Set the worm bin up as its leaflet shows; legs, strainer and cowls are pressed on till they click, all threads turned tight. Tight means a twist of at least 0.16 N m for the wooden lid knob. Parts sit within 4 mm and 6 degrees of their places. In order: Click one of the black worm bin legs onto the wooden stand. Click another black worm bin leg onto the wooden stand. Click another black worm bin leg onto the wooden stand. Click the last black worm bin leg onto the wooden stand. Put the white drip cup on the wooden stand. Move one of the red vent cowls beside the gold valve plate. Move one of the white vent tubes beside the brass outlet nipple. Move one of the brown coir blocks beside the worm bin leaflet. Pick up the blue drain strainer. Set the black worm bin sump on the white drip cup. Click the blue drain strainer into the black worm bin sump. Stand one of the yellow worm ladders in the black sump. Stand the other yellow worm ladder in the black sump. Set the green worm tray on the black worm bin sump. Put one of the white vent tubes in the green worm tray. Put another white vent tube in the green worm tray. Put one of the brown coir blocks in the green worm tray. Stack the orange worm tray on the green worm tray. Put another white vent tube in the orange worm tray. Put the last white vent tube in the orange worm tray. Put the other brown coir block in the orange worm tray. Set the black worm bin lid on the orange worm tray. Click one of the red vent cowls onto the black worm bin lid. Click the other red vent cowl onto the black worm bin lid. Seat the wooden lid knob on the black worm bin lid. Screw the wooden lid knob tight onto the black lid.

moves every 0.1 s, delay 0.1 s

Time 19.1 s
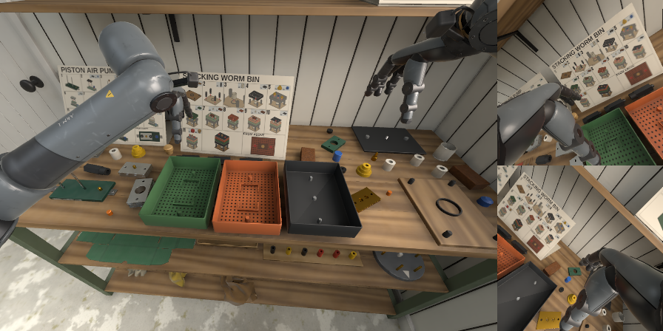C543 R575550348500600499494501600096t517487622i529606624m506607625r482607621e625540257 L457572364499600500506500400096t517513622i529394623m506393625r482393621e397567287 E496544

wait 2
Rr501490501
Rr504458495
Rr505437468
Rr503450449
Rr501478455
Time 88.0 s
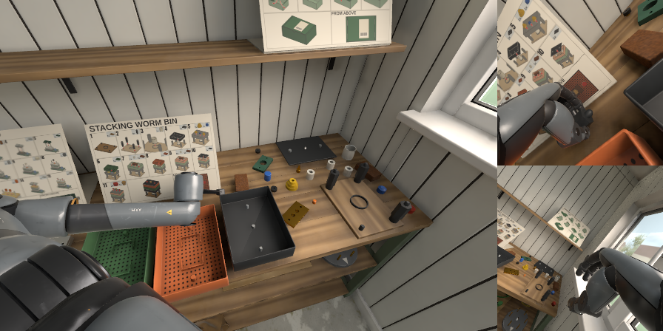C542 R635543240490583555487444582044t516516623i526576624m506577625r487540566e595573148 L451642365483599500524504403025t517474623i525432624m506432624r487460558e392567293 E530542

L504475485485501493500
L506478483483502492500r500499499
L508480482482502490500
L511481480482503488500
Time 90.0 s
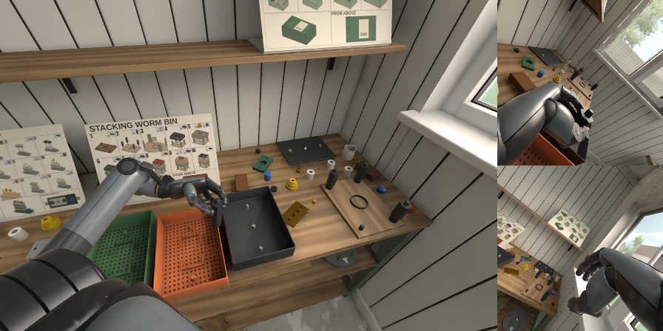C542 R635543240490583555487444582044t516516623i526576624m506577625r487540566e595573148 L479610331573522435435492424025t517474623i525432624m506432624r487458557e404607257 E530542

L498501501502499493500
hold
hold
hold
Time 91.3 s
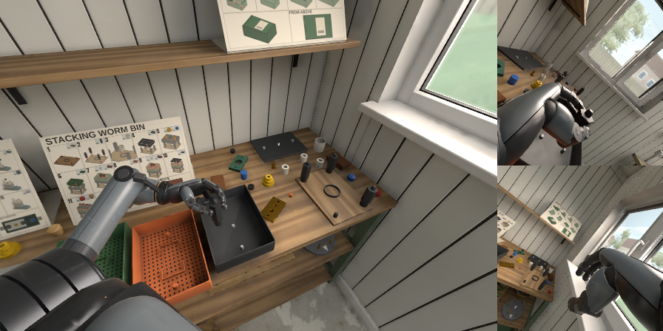C542 R635543239490583555487444582044t516516623i526576624m506577625r487540566e594573146 L479610331575518437436500424025t517474623i525432624m506432624r487458557e407609259 E530542

R499500499 B500500428
B500500424
R500500499 L501500499 B500500421
B500500418
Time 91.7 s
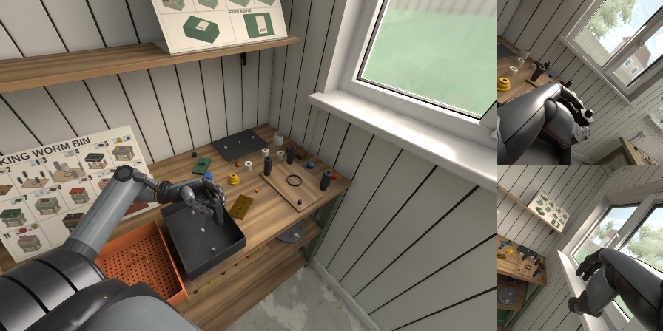C542 R635543239490583555487444582044t516516623i526576624m506577625r487540566e593574145 L479610331575518437436500424025t517474623i525432624m506432624r487458557e408609259 E530542

B500500417
B500500418
Lt504473490i499516495r500499499 B500500419
B500500422
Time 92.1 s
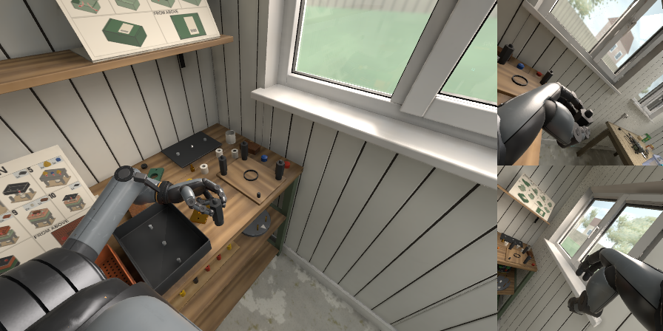C542 R635543239490583555487444582044t516516623i526576624m506577625r487540566e593574145 L479610331575518437436500424025t517474623i525432624m506432624r487458557e408609259 E530542

B500500425
B500500430
B500500436
L499500500 B500500442
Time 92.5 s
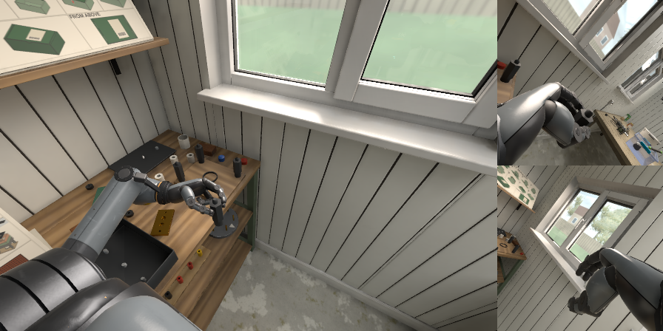C542 R635543239490583555487444582044t516516623i526576624m506577625r487540566e593574146 L479610331575518437436500424025t517474623i525432624m506432624r486457556e407609259 E530542

B500500450
B500500459
R500500501 B500500467
L499500500 B500500476
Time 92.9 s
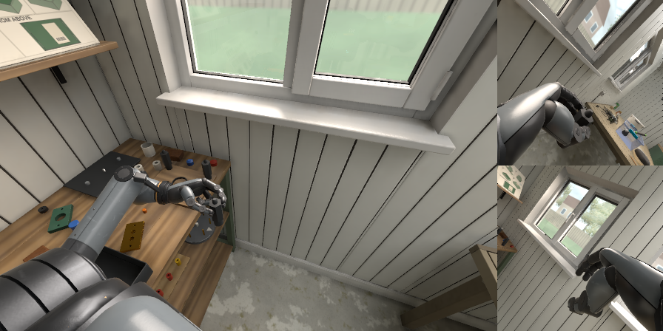C541 R635543239490583555487444582044t516516623i526576624m506577625r487540566e594574147 L479610331575518437436500424025t517474623i525432624m506432624r486457556e407609257 E530542

B500500486
R499499502 L499500500 B501500496
B507500508
L499500501 B516500523
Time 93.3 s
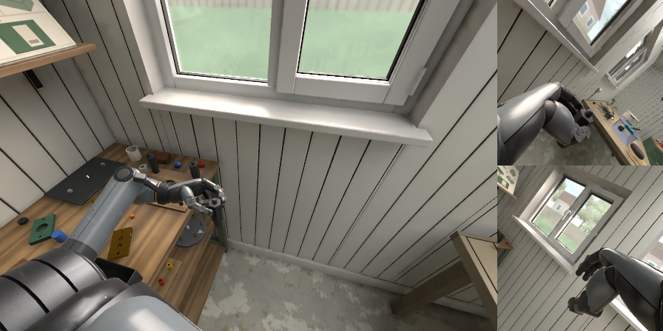C541 R635543240490583556487444582044t516516623i526576624m506577625r487540566e596573150 L478610331575518437436500424025t517474623i525432624m506432624r486457556e407609257 E530542

B527501539
R502502506 L501502504 B537502552
R502502506 B545503562
R501501505 L500501503 B550503567
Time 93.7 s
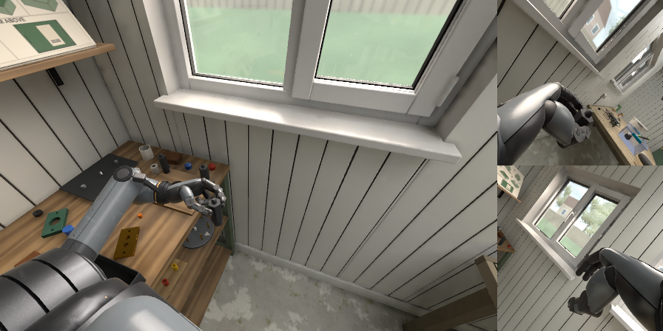C541 R635543240490582556487443581044t516516623i526576624m506577625r487540566e598574154 L478610331575518437436500423025t517474623i525432624m506432624r486457556e407609257 E530542

B552504570
B553504571
B551504569
B548503562
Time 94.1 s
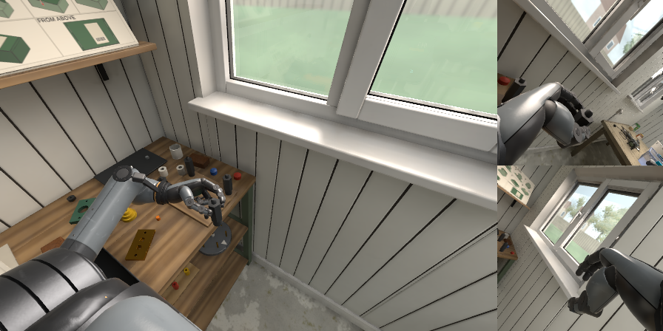C541 R635543240490583555487444582044t516516623i526576624m506577625r487540566e598573154 L478610331575518437436500423025t517474623i525432624m506432624r486457556e406609256 E530542

B541502553
B533502542
B522501530
B511501514
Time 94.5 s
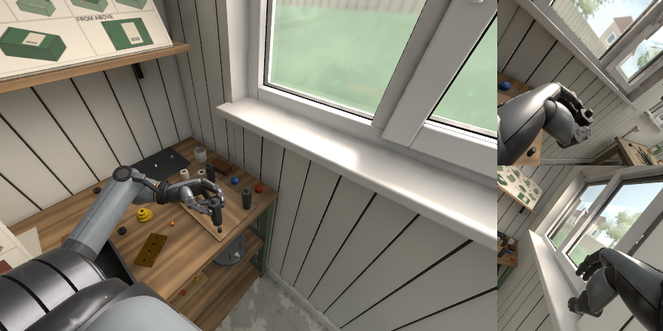C542 R635544240490583555487444582044t516516623i526576624m506577625r487540566e596573149 L478610331575518437436500424025t517474623i525432624m506432624r486457556e406608255 E530542

R498498494 L500498497
R499499494
hold
hold
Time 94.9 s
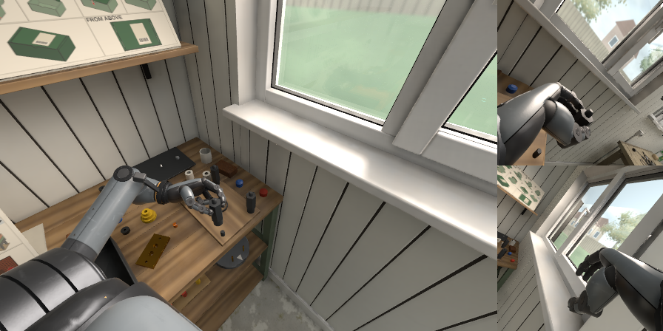C541 R635543240490583556487444582044t516516623i526576624m506577625r487540566e595574149 L479610331575518437436500424025t517474623i525432624m506432624r486457556e406609257 E530542

hold
hold
L499500499
hold
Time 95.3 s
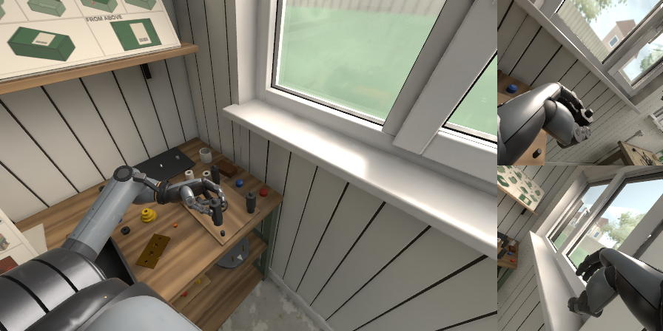C542 R635543240490583555487444582044t516516623i526576624m506577625r487540566e595573148 L478610331575518437436500424025t517474623i525432624m506432624r486457556e406609256 E530542

hold
L500502501t503473491 B500500500
L501509504502496501500
L502518506504493501500
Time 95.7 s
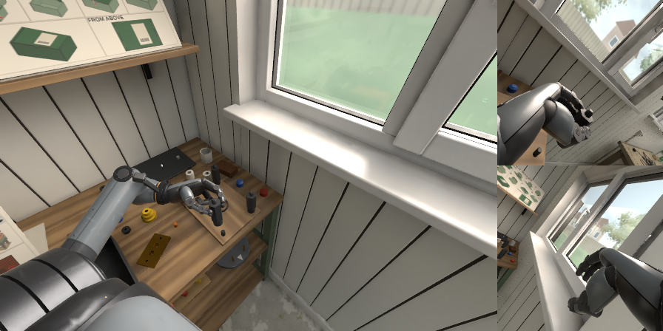C542 R635543240490583555487444582044t516516623i526576624m506577625r487540566e595573148 L478611331576518437436500423025t517474623i525432624m506432624r486457556e407609255 E530542

L502526505504493501500
L502531504503494501500
L501527503
L501521502
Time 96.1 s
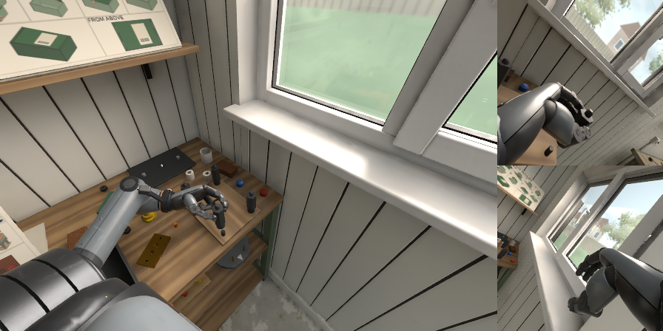C541 R635543240490583555487444582044t516516623i526576624m506577625r487540566e595573149 L479622334581522446444503417025t517474623i525432624m506433624r486457556e410612253 E530542

L500511500
hold
L500500500501499500500
hold
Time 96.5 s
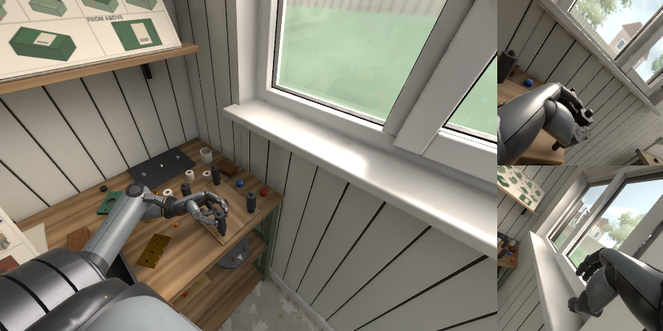C542 R635543240490583555487444582044t516516623i526576624m506577625r487540566e595573148 L479626334581522446444504417025t517474623i525432624m506433624r486457556e411612253 E530542

L500500500500500500500
hold
L501503500500500501500
L501505500
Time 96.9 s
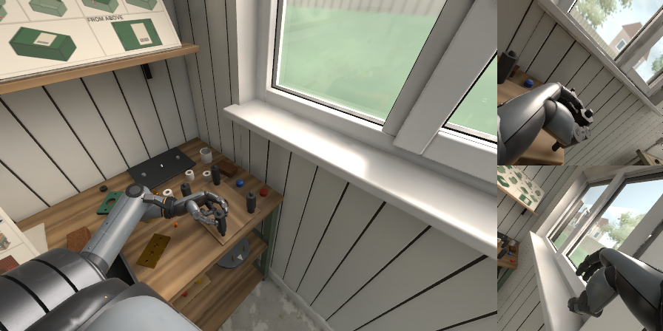C542 R635543240490583555487444582044t516516623i526576624m506577625r487540566e595573148 L479627334581523446444504417025t517474623i525432624m506433624r486457556e411612253 E530542

L501505499500500501500
L501503500
L500503500
L500504500
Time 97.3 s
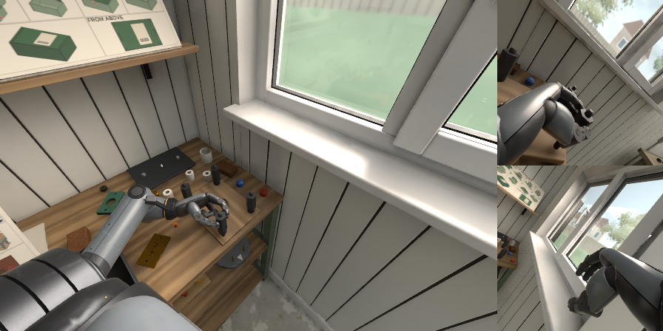C542 R635543240490583555487444582044t516516623i526576624m506577625r487540566e595573148 L480629334581524446444503417025t517474623i525432624m506433624r486457556e411612253 E530542

hold
hold
hold
L500501500
L499503500
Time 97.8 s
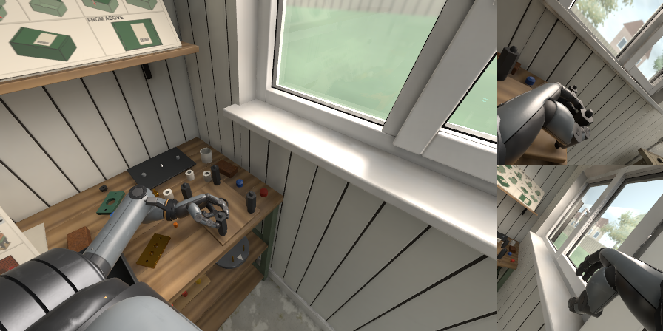C542 R635543240490583555487444582044t516516623i526576624m506577625r487540566e595573148 L480630334581524446444503417025t517474623i525432624m506433624r486457556e412613253 E530542

L500505500
L500506500
L500506500
L500506500
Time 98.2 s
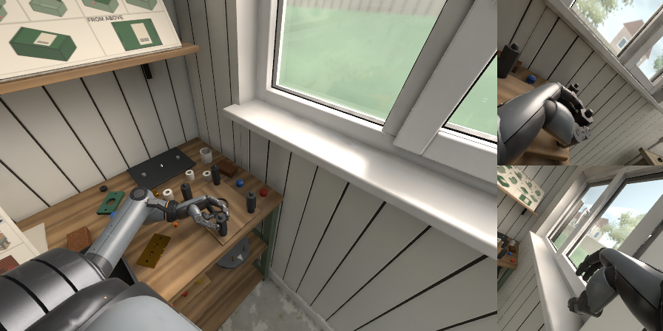C542 R635543240490583555487444582044t516516623i526576624m506577625r487540566e595573148 L480632334581523446444503417025t517474623i525432624m506433624r486457556e412613253 E530542

L500506500
L500506500
L500505500
L500507499
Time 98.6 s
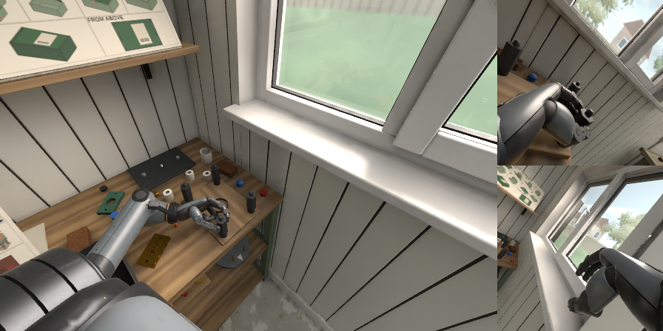C541 R635543240490583555487444582044t516516623i526576624m506577625r487540566e595574149 L480634334581523447444504417025t518474623i525432624m506433624r486457556e413614254 E530542

L499509500t501473491
L499511500
L499512500t501471490i499514496m500515494
L499514500499500501500
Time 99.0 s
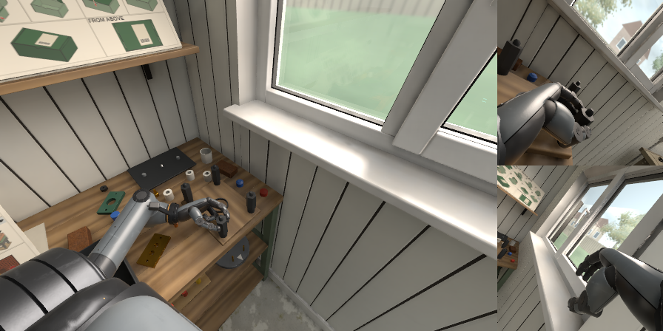C541 R635544240490582556487443582044t516516623i526576624m506577625r487540566e595574149 L480635335581523447444505417025t520474623i525432624m506433624r486457556e413614255 E530542

L500500501499500500500
L500499501499500501500
L500500501
hold
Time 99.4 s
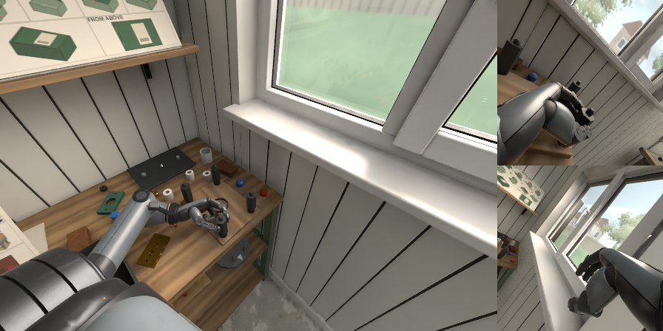C542 R635543240490583555487444582044t516516623i526576624m506577625r487540566e595573148 L480634334581523446444504417024t520474623i525433624m506433624r486457556e413614253 E530542

hold
hold
L499500500499500500500t501481495i499509498m500510497
Lt500495499i500502499m500502499
Lt500501500i500499500m500499500
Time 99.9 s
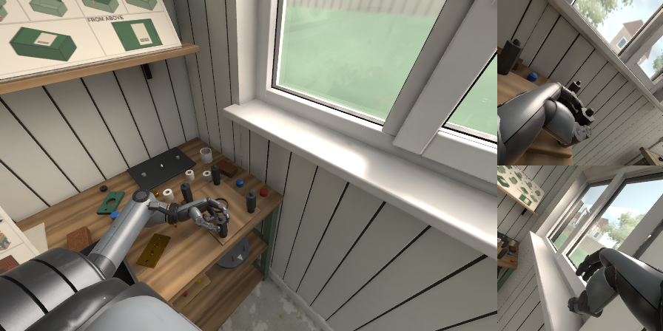C542 R635543240490583555487444582044t516516623i526576624m506577625r487540566e595573148 L480634334581523446444503417025t520474623i525432624m506432624r486457556e413614253 E530542

L500497500t500501500i500499500m500499500
L500485500500500500500t500501500i500499500m500499500
L499470503501500501500t500502500i500498500m500498500
L496459513503500505500t500507500i501493500m500493500r500501503
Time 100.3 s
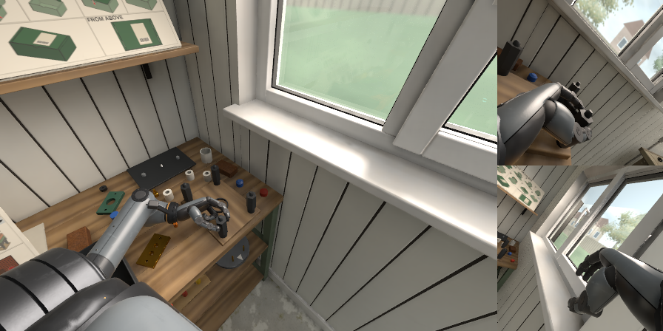C542 R635543240490583555487444582044t516516623i526576624m506577625r487540566e595573148 L480630334581523446444503417030t519477623i526430624m506430624r486457556e411612253 E530542

L492456526506500509500t499513500i501488500m500488500r500501505
L489470542509501514500t498516500i501484500m500484500r500501505
L486486555512501518500t498513500i501488500m500487500r500501505
L485496561513500520500r500501505
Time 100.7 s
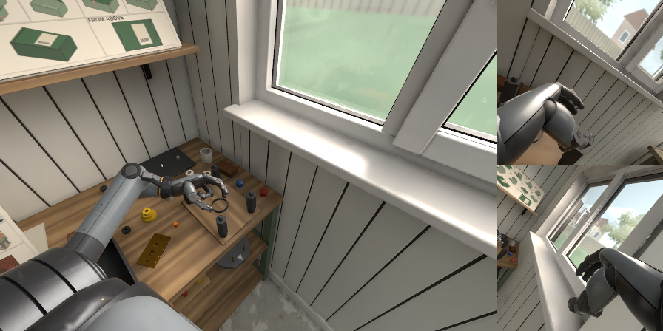C541 R635543240490583556487444582044t516516623i526576624m506577625r487540566e595574149 L476616349575542449443503418059t518491623i527415625m506416624r487458561e405607270 E530542

L485499561514500520500t499503500r500501505
L485499560514500521500
L485499559514500521500
L485500559515500521500
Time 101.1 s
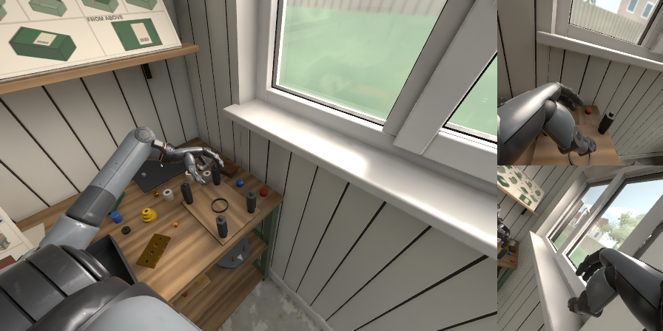C542 R635543240490583555487444582044t516516623i526576624m506577625r487540566e595573148 L469616375558571460442502419068t517496623i527412625m506411624r487460567e406597292 E530542

L486501560515500521500
L486502560515501521500
L486502560515501522500
L487504559515500522500
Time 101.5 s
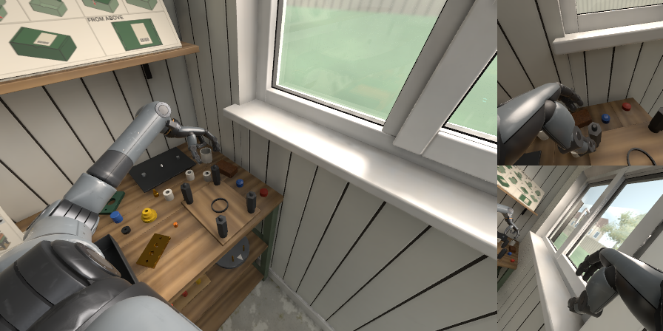C542 R635543240490583555487444582044t516516623i526576624m506577625r487540566e595573148 L461616401532592477440501420068t517496623i527412625m506411624r487460567e413586310 E530542

L487506558515500521500
L489515549513500518500
L492525537510500514500
L496530521506501509500
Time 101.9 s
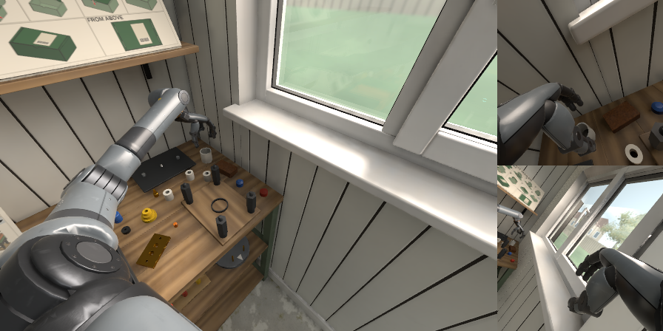C542 R635543240490583555487444582044t516516623i526576624m506577625r487540566e595573148 L455620425506600495440499420068t517496623i527412625m506411624r487460567e426580323 E530542

L499527509
L500518502502500502500
hold
hold
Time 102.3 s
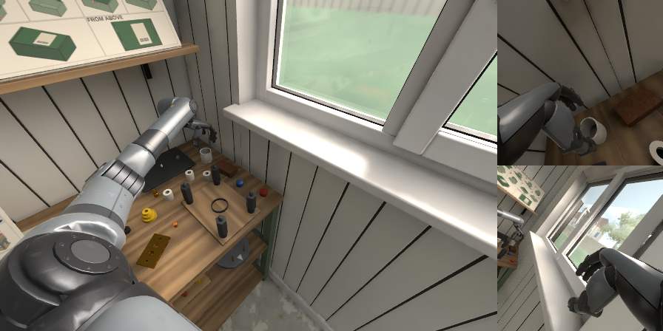C542 R635543240490583555487444582044t516516623i526576624m506577625r487540566e595573148 L454629429500600499440499420068t517496623i527412625m506411624r487460567e429582323 E530542

hold
hold
hold
L498513502t500494500i499505500m500505500
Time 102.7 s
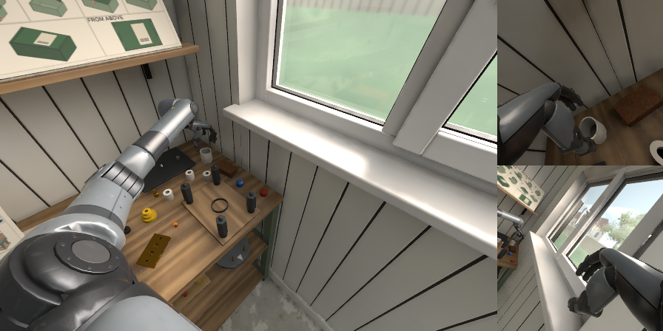C542 R635543240490583555487444582044t516516623i526576624m506577625r487540566e595573148 L454629429499600499440499420068t517496623i527412625m506411624r487460567e429582323 E530542

L496526503501500499500
L497527503t500494500i500505500m500505500
L498522502t500495500i500505500m500505500
L499514501t500496500i500505500m500505500
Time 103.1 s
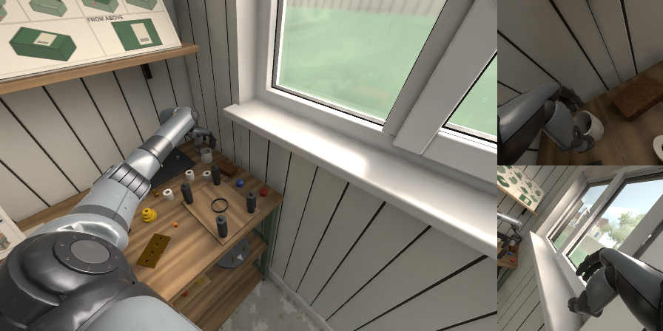C542 R635543240490583555487444582044t516516623i526576624m506577625r487540566e595573148 L452640430500600500440500420055t517489623i527418625m506417624r487460567e433584324 E530542

L500508500t500496500i500505500m500505500
Lt500496500i500505500m500505500
L500500499500501500500t500496500i500505500m500505500
Lt500496500i500505500m500504500
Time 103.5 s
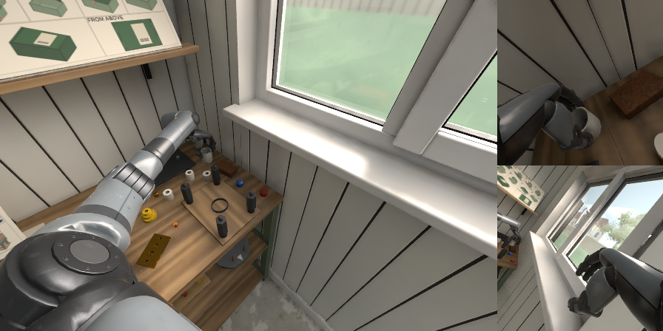C542 R635543240490583555487444582044t516516623i526576624m506577625r487540566e595573148 L453642430500600500439500421045t517485624i526424625m506423624r487460567e434584324 E530542

L500500500t500499500i500501500m500499500
Lt501488498i500505499m500504499r500500499
Lt502476495i499510498m500510497r500500497
Lt502468492i499515497m500515496
Lt502470493i499516497r500500497
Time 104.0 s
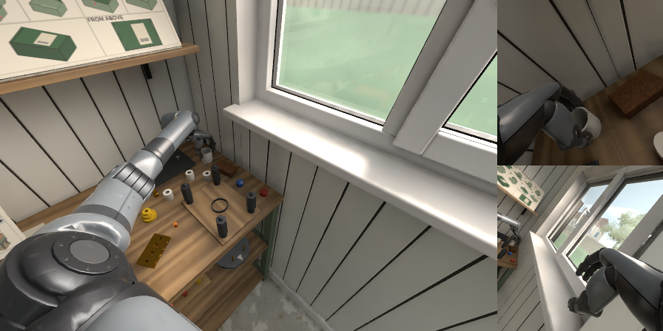C542 R635543240490583555487444582044t516516623i526576624m506577625r487540566e595573148 L453642430500600500439500421042t517483623i526424625m506424624r487460565e434584324 E530542

L500498500t503469492i499518496m500516495r500500497
L500489498501501501500r500500497
L501478494501502502500i499517496r500500497
L503472486502505504500
